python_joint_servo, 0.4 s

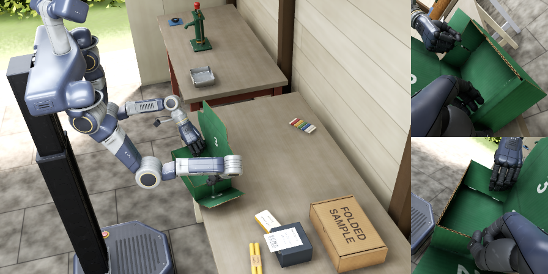R joints 20 37 -12 49 42 -104 -97, 472 -214 53, -19 1 -98, -4 100 2, 0, tips 35 65 102, 21 42 63, 5 40 64, -10 38 59, -22 38 55. L joints 1 8 -17 88 31 -70 -70, 439 28 51, 20 4 -98, -20 98 0, 37, tips 15 -22 124, 21 -77 125, 4 -72 125, -12 -70 122, -28 -74 109. Torso joints 662. Base. Camera 257 -1456 1314, 13 77 -62, 97 -22 -8
right.servo_j([0.354, 0.653, -0.203, 0.860, 0.740, -1.815, -1.693])
right.gripper.move(0.000)
right.move_thumb(0.035, 0.065, 0.102)
right.move_index(0.021, 0.042, 0.063)
right.move_middle(0.005, 0.040, 0.064)
right.move_ring(-0.010, 0.038, 0.059)
right.move_little(-0.022, 0.038, 0.055)
left.servo_j([0.020, 0.147, -0.300, 1.544, 0.549, -1.230, -1.220])
left.gripper.move(0.037)
left.move_thumb(0.015, -0.022, 0.124)
left.move_index(0.021, -0.077, 0.125)
left.move_middle(0.004, -0.072, 0.125)
left.move_ring(-0.012, -0.070, 0.122)
left.move_little(-0.028, -0.074, 0.109)
torso.move(0.662)
base.move(0.000, 0.000, 0.000)

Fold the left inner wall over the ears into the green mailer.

right.servo_j([0.350, 0.654, -0.210, 0.831, 0.727, -1.800, -1.696])
right.move_thumb(0.036, 0.060, 0.107)
right.move_index(0.021, 0.042, 0.064)
right.move_ring(-0.010, 0.038, 0.060)
left.servo_j([0.027, 0.141, -0.295, 1.520, 0.554, -1.211, -1.248])
left.gripper.move(0.032)
left.move_thumb(0.015, -0.028, 0.124)
left.move_middle(0.004, -0.074, 0.125)
left.move_ring(-0.012, -0.068, 0.122)
left.move_little(-0.028, -0.067, 0.109)
